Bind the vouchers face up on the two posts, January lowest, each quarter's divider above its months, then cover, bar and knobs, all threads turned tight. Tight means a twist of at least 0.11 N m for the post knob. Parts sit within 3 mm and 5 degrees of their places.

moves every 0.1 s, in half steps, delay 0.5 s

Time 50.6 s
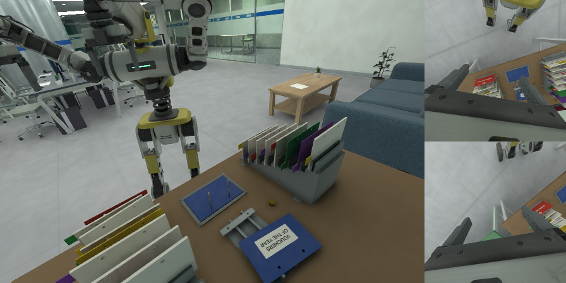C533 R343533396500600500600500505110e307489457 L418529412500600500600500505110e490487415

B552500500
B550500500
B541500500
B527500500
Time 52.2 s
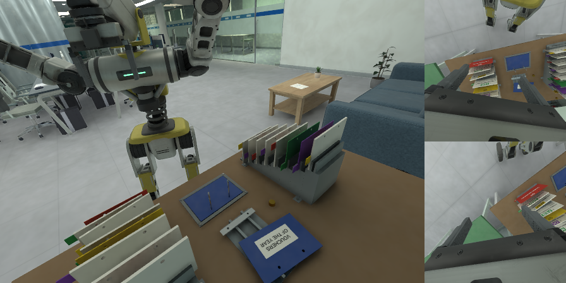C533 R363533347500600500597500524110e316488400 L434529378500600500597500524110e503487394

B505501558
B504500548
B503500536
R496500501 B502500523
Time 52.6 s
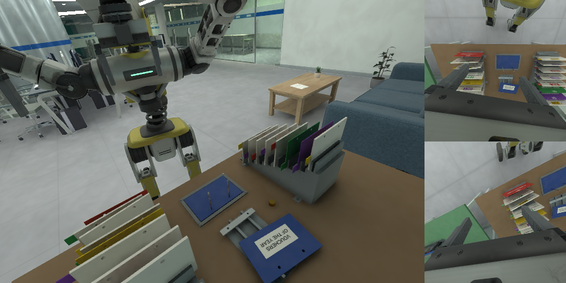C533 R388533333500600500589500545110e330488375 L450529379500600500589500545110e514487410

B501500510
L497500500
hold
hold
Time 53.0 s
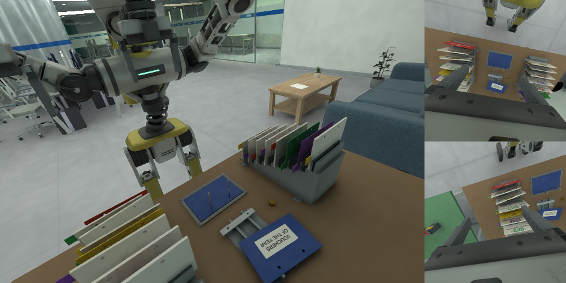C533 R406533328500600500582500558110e343488360 L460529382500600500582500558110e519487423

R500500500
hold
hold
R494504502500504500496 L499502498498502501500
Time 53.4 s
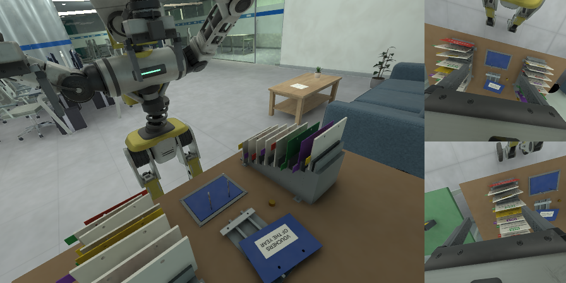C533 R408533327500600500581500559110e344488358 L461529382500600500581500559110e519487424

R487508503503510500488 L499506496497502503497
R478516505504518499500 L501510494494504502500
R469522507504524499489 L499510493494504502497
R462526510507530499500 L498512491493506503500
R459530510507534499488 L500518490489508506497
R461536509507534499500 L500522487488510507500
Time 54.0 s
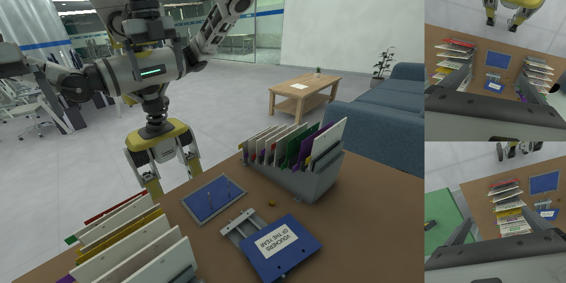C533 R407533328500600500582500557098e343490359 L461530382499600499581501558109e520487424

R463540512509536498489e464556506 L500524484488510507495
R469544510509536495500e467544516 L499524483486512509500
R475550507508534494490e469536522 L497526484486512509496
R488558510508534491500e473528524 L497526484485512510500
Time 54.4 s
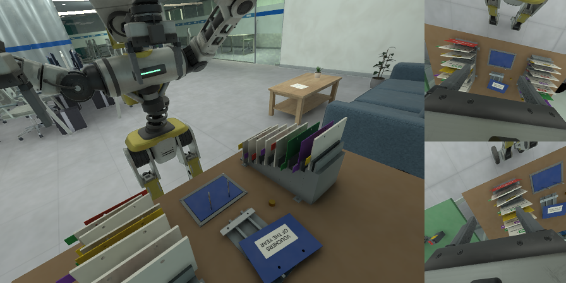C533 R400538329501600505592497540076e335498360 L461532381496600494583506555101e523490424

R502570509508532488496 L499526483485512510496
R527580501505526483500 L499526483486512509500
R549586497500520482500 L499526483485512507496
R566580493500518484500 L499524483484512508500
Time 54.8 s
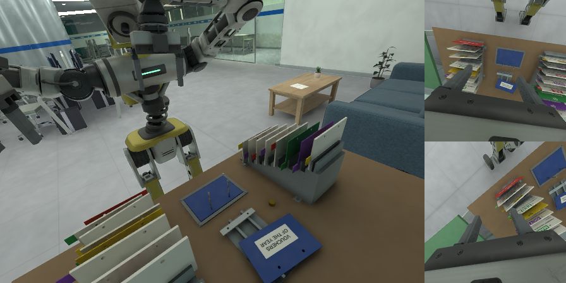C533 R393548331506599510599492513054e328508363 L461538377489598484587517546092e527494425

R574568489501520492500 L497524484486512509496
R564546487501522504500 L499524486486510509500
R544526485503526513500 L499524486486510509495
R531508485504530517500e565634437 L499524486486512509500
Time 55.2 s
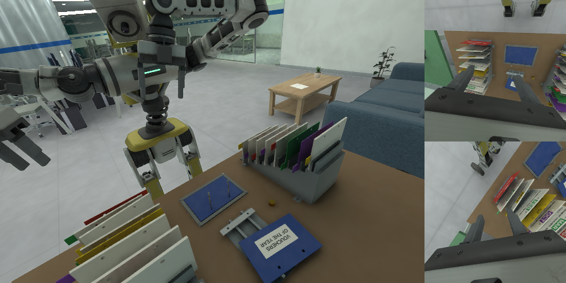C533 R396564332520597512598481491050e325513365 L460543374481595475589527536084e532500426

R524496485504530520500e574592445 L497524484486512509496
R520488486505528525500e572546449 L499526486486512509500
R514484489506526526500e564512455 L499526486484512508496
R510480490506526526500e554490462 L497524484484512508500
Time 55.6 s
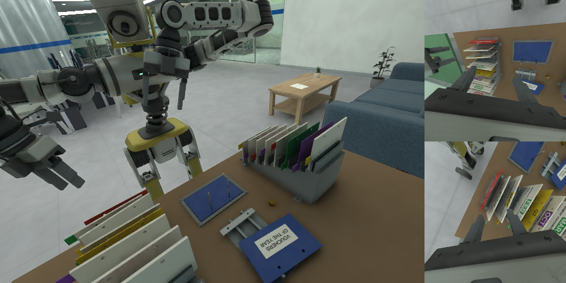C533 R410577330523597509595480476050e332536350 L460549370472590466590537524075e536507427

R508480491507526525500e543472468 L497524484486512509496
R508478491507526525500e536446471 L499524486486512509500
R508478491506526526500e530434476 L499524486485512510496
R507478492505526525500e532432479 L497524487485512510500
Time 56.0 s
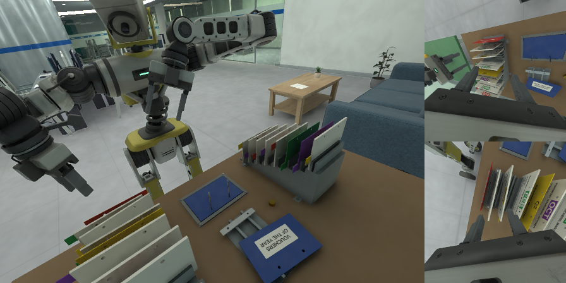C533 R415576327509599509589496455050e347549339 L460554367463584460589544512067e540515429

R508480494506526523495e531438485 L499524486485510507495e503522507
R507486497503528523500e530450489 L499524486485510507500e509534511
R505496503501528520484e525462493 L499522486485512510497e508542509
R502524519492520506500e494474505 L499524486486512509500e504542512
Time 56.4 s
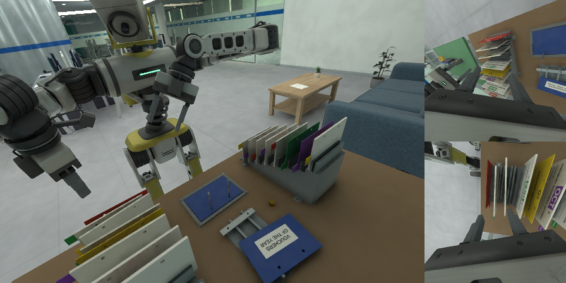C533 R417571325491599514577516438050e356538332 L459560363454576455586551498059e543523431

R498554535484510490493e460496517 L497522487486512509497e503536510
R493568539480500478500 L496518488488510507500
R492572532479492474500 L498516491489508506500
R496574521483488475500 L501516492491506505500
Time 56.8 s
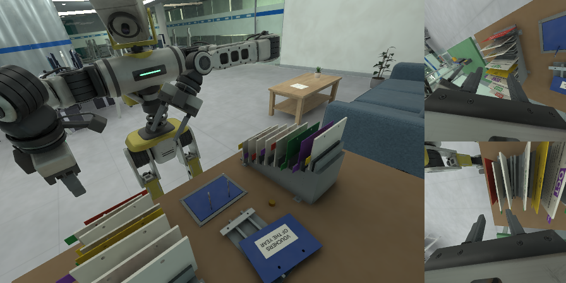C533 R418567324477595521558530425034e363527329 L458565360445568451582555484051e545531433

R500572513486490480500 L501512492493506503497
R501560504491494486500 L501508494495504504500
R501542502497496493497 L500506497497502503500
R500522500497498497497 L499504498498502501500
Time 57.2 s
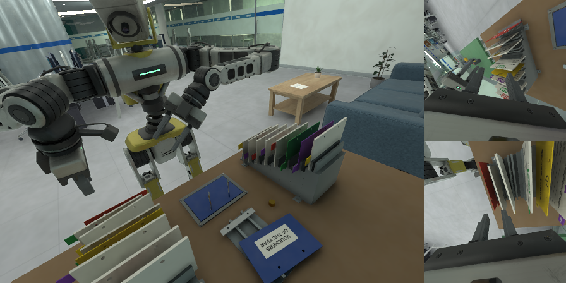C533 R418579331486599510556516419027e352529334 L458570357437559450577558472048e545538434

hold
hold
hold
hold
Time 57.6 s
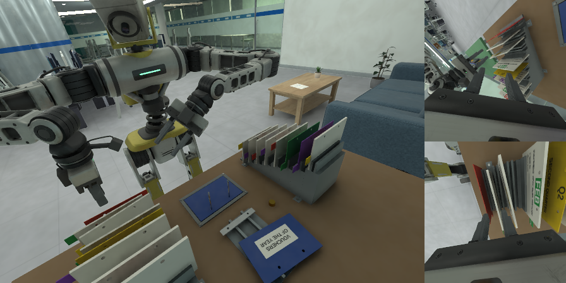C533 R417593333499600501562501422027e346533338 L458572356434555449574558467045e545542435

hold
R503514497500498500500 L501500502497498503500
R503532495 L501502504494498505500
R500552497 L501504507493498508500
R500564500 L500504510492496512500
R500558500 L500506513490494516500
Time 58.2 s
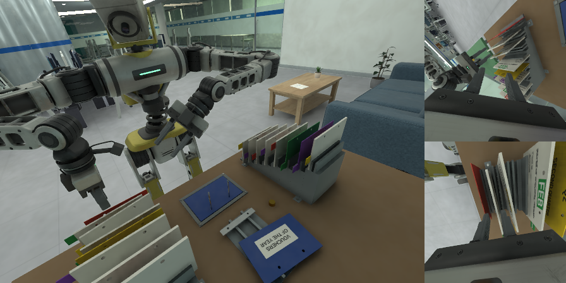C533 R417595333500600500562500422024e346534338 L458572356433554449573559466045e545542435

R500540500500500500476 L501506514487494519500
R500518500 L503506516485492520500
R502502499 L501506517484492521500
L501506517484492521500
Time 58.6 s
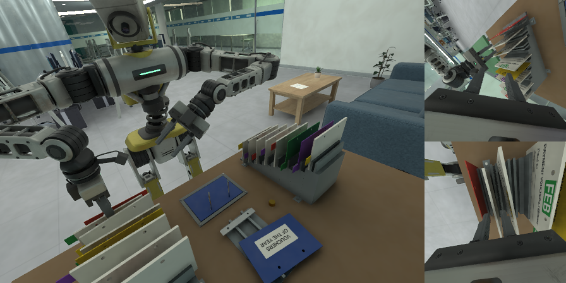C533 R418605332500600500563500422024e347536337 L458573357431547445571561464045e546545439

L502508519484492521500
R500498500 L502508519484492521500
R500492500 L502506519484492521500
R500480500 L502506519484492521500
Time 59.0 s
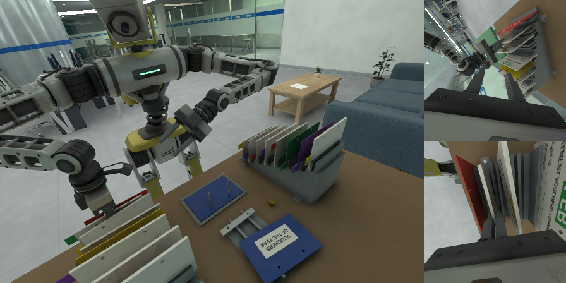C533 R418610332500600500563500422004e348538336 L458574361429530437563567461045e547554448

R500466500 L504506520484492521500
R501444502 L505508519484492521500
R504422502e493474501 L504508517485492523500
R513410510504500502500e509470492 L504508517485492523500
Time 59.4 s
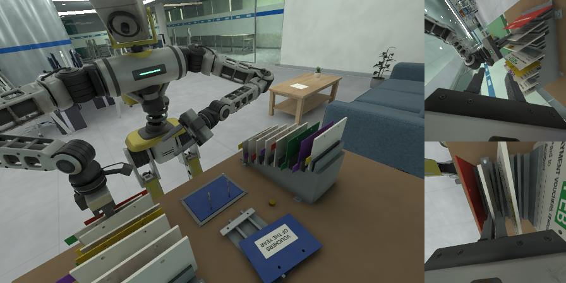C533 R418610332500600500563500422004e348538336 L459576365429510430555571456045e545563457

R529406523508502504500 L504506520484492521500e482530519
R551420538515506509500 L505506519484492521500e481532518
R570436551521508514500 L506506521484492521500e482530512
R581446553527510514500 L506508521484492521500e484526508
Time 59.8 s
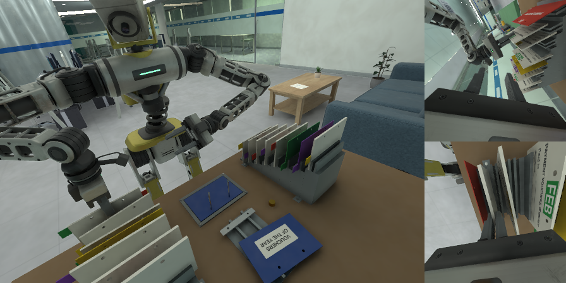C533 R418598332500600500563500423004e347534337 L460577369434490426545574450045e543568463

R587448547530510514500 L505508519485492520500
R587452540531510516500 L503506516488494517500
R587458535531512516500 L504504512492496512500
R585462529532512518500 L502502509493496508500
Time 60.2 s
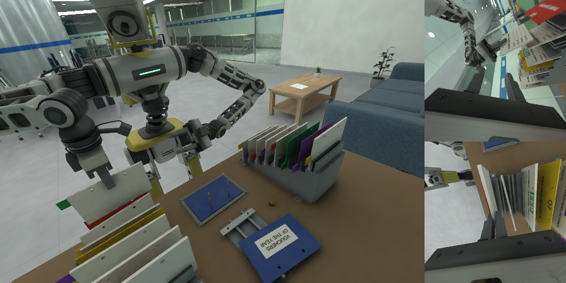C533 R429580340494599511560512421004e360529330 L461579373442471424537574443045e540574466

R583464526531512519500e603492506 L501502504495496507495
R581464524529512517500e601494513 L503492495
R580464523531512516500e593500520 L507482484498500501489
R571472524530512514500 L511472473
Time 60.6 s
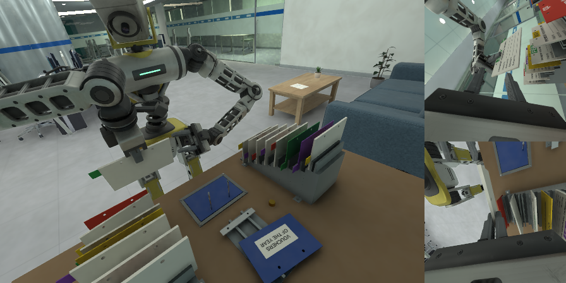C533 R448569349484593534550538422004e385525325 L462580377450457425530572438045e536579467

R557484526523510512500 L513466466502500499495
R530500527513506507500 L512468470
R507514525505502503500 L508478481
R499512514 L504488489
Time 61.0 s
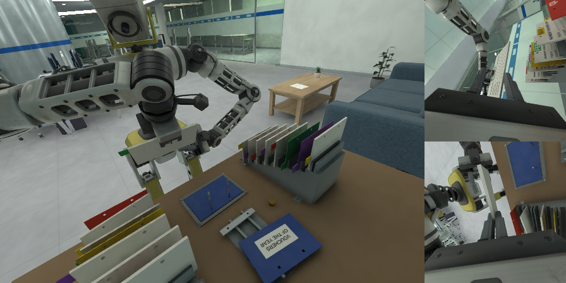C533 R466561355476579557536562430004e408524328 L463578376453453425529572436029e535580466

hold
hold
L498502501500500500476
hold
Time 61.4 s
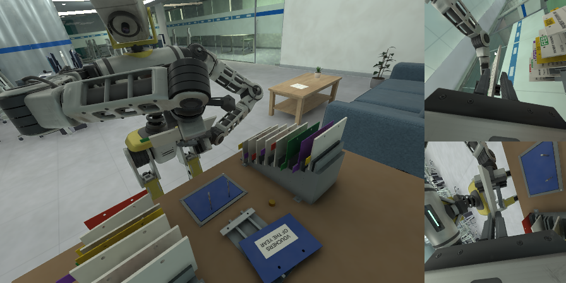C533 R474561361473570567529572437004e417527331 L465572370452454425529572437024e537578464

L500500500
hold
R500502500500500500526
hold
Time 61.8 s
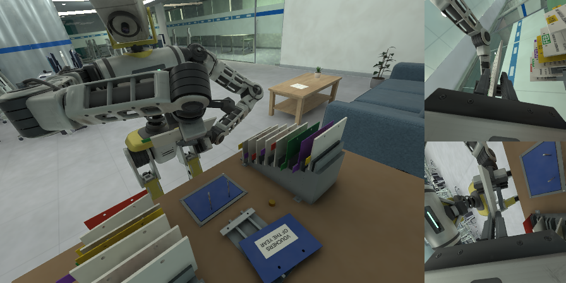C533 R474561361473570567529572437004e416527331 L465572369452454425529572437020e537578463

hold
hold
L498502501
L496510508501500502500
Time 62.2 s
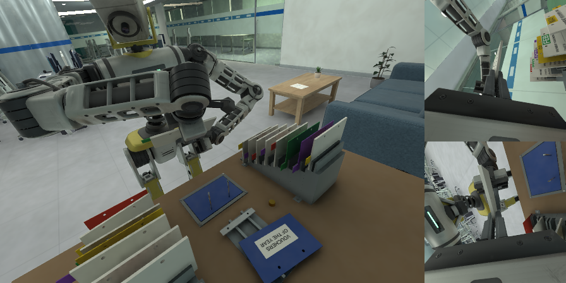C533 R474561361473569567529572437004e416528331 L465572369452454425529572437004e537578463

L495520517507498505500
L493536526512496508500
L494548531517494512500
R503512503499502496500 L502552524524492514500
R503526507497502493497 L508550516528490516500e490508532
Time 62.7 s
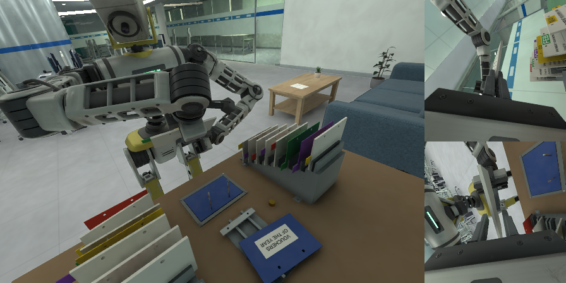C533 R474561361473570567529572437030e416528331 L465572370453454425529572437004e537578464

R506544513494502487500 L512548508529488517500
R511562517489504480500 L513548507531488519500
R515578521487506474500 L513548507529490517500
R517588527486508470495 L513550507528490519500
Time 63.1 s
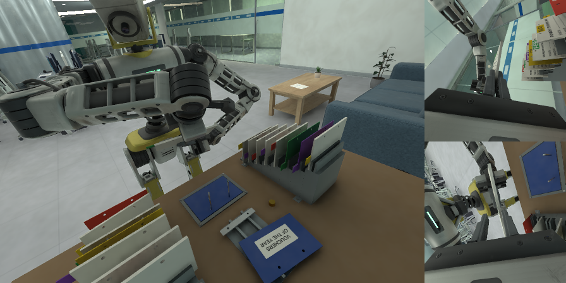C533 R474562361474570567529572437030e416528330 L464581375459459419526581447004e534581471

R517592527486508470500 L515550506528490519500
R517592525486508470500 L515550506529490517500
R516582523487506474500 L515552503525490515500
R514566520490504478500 L516552497521492514500
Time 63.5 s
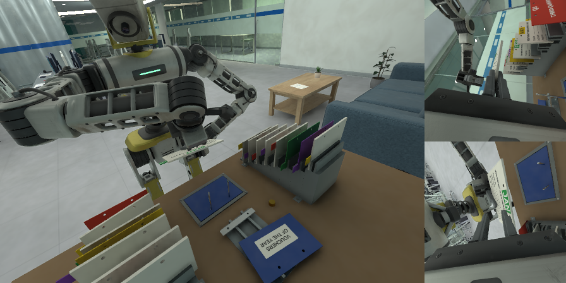C533 R476573365484576563536564432027e411533329 L467592378470475408517593469004e531583477

R511548514492504484500e486514499 L513542494515496509500
R506530508494504489497 L509530492508498504500
R504514505498502494500 L506516495
hold
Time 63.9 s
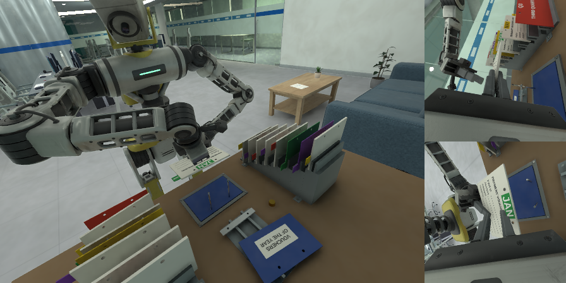C533 R479593371505584555544547424022e405542327 L470603379480492402506599491004e529584482

L502500499
hold
L500500500
hold
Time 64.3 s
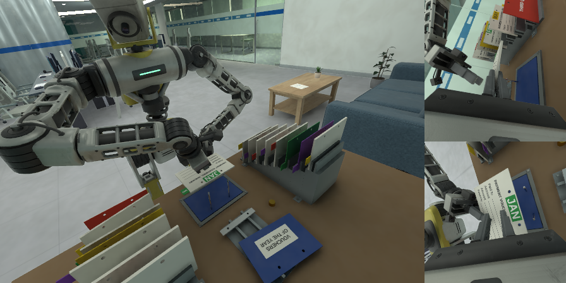C533 R481602373516585550547538420019e403545327 L473611378483500401500600500004e528585481

hold
R491496489496498501500 L510502487
R483488475491498502500 L519504472e506498479
R472478456487496503500 L519506472e507500477
R462472441483494504500 L514512479500498500500e502504483
R452464428479492506500 L508518488
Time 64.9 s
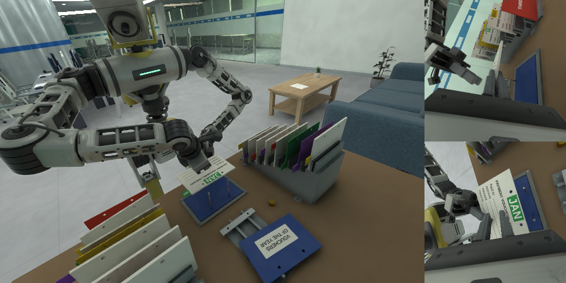C533 R481603373517585550547538420019e403545327 L473612378483500401500600500004e528585481

R446460418477492506500 L503518497
R442462413477492506500 L500520500
R438466414477492506503 L498520501
R435470414477492506500
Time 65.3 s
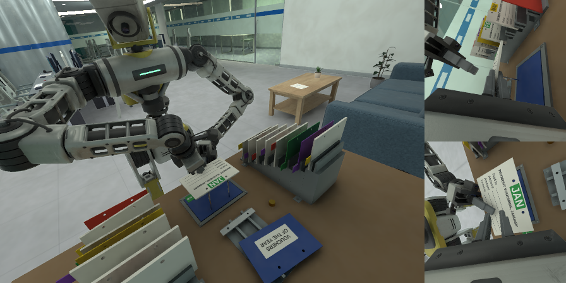C533 R476598364514590542549531418019e398539326 L477613372484500401500600500004e529586477

R431476415477492506500 L500502500
R428484414477492506500e444478507
R428490417478492505500e444482510
R434494428481494505500
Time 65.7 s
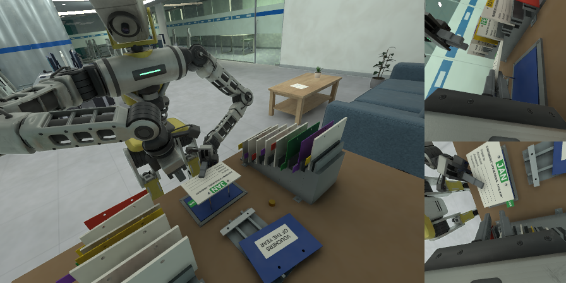C533 R463590346508596526553518417022e387531325 L477618372484500401500600500004e528587476

R441500440484496505503
R456502456488498504500
R472500471491498502500
R489500486
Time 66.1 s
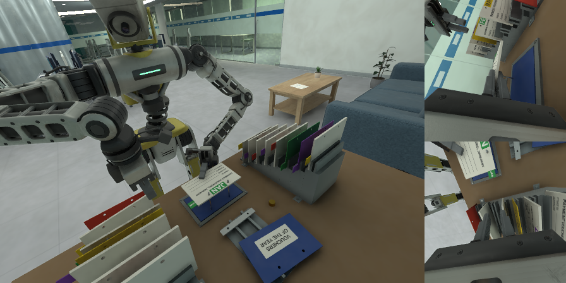C533 R447586327503600509557506418022e374527326 L477618372484500401500600500004e528587476

R497500497
hold
hold
R502516499501498502497 L500500500500502500526
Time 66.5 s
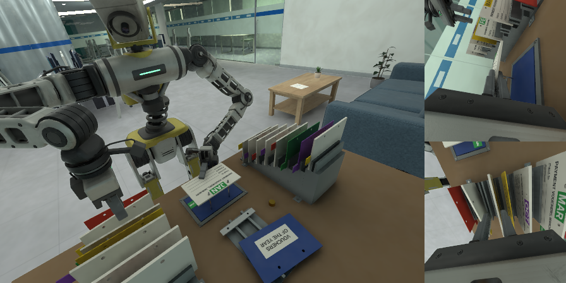C533 R437586317500600500559500419025e366527328 L477618372484500401500600500004e528587476

R503532497503498500497 L500500500500502500540
R502552499 L502502499500500500532
R500566500 L500500500500500500537
R500558500
R500540500500500500478 L500500500500500500525
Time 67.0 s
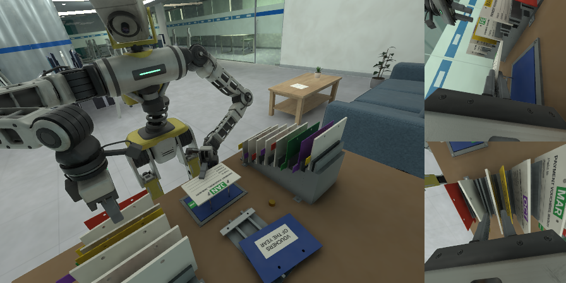C533 R437587316500600500560500420022e366528328 L477618372484500401500600500024e528587476

R502518499
R502508499 L500500500
L497500505
R502506499 L490500513
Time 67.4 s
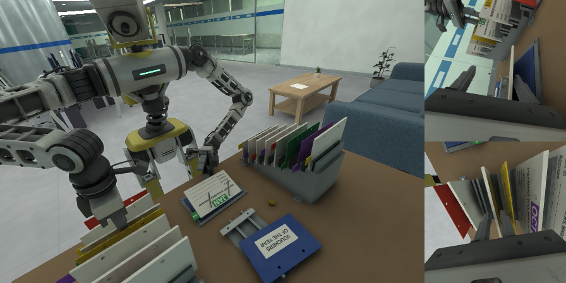C533 R437599316500600501560501420022e367532328 L477618372483501401500600501082e528587476

R502504499 L480498524
R500500500 L474496531499500498495
R500488500 L472486533495502497500
R500470500 L474474529488504494492
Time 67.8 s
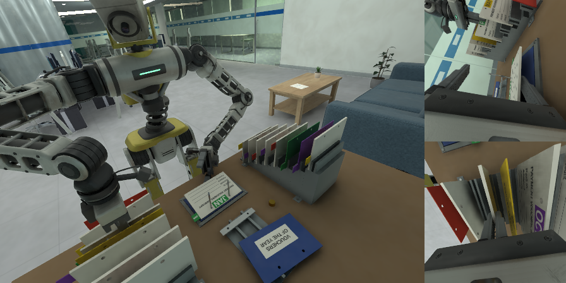C533 R437601316500600501560501420004e368533328 L477618372483501401500600500107e528587476

R502444499e498474501 L480464514481506490500
R504424502e497464503 L487456500479508486492
R510408510501500502500 L491452492479508486500
R523404522507502505500 L492452491479508486492
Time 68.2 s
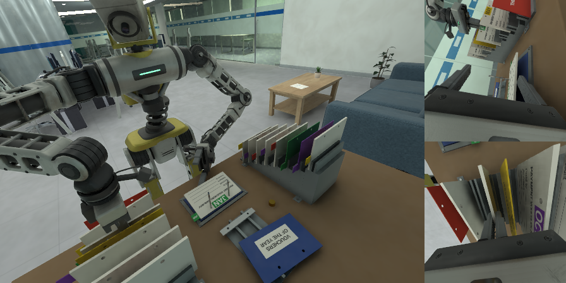C533 R437600316500600501560501420004e367533328 L472617378483499401501600499102e527587480

R544416542515504509500 L491452492476510486500
R561436559523506512500 L492454493476510486491
R567450567528508516500 L492454493477508488500
R564458569531510516500 L492452493477508488492
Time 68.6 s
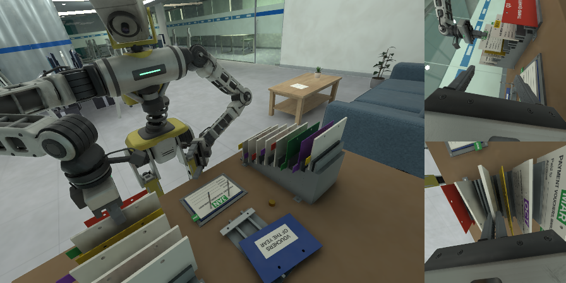C533 R438584316499600501560501420004e367526328 L468607379477486404510598484086e528586479

R559466566531510516500 L492452493479508486500e515486475
R553472562532510518500 L492452493479508486492
R551478559532510518500 L492454493476508486500
R548480559531510516500 L491454492476508486488
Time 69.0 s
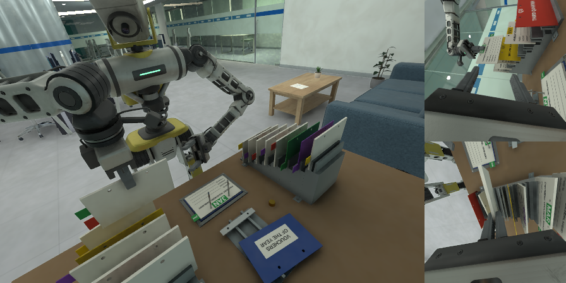C533 R450569328491598517555519419004e383520326 L466597378469472409518592466069e530585476

R547480557531510516500e564508515 L494452489479508486500
R545482556531510516500e562512516 L497450484483508488488
R540492555530510514500e548514515 L502454477489506493500
R527502553523508512500e532520510 L505462475493502498495
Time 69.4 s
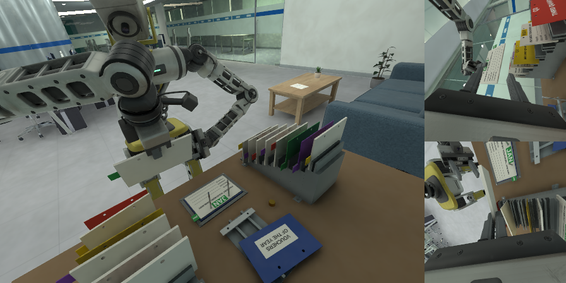C533 R462562342481589541545545423004e402520327 L465586376460461417525582449053e533582471

R511510542513504507500e515520503 L506474479
R500514528 L506484485
R497512513 L502492493
L502498499
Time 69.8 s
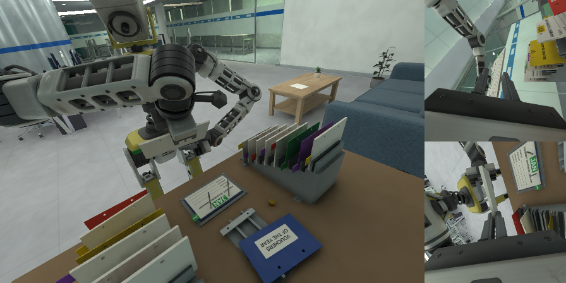C533 R472559355474574562532567433004e415522331 L464576373452454425528573437029e536579465

hold
L500500500500500500476
R498500501
hold
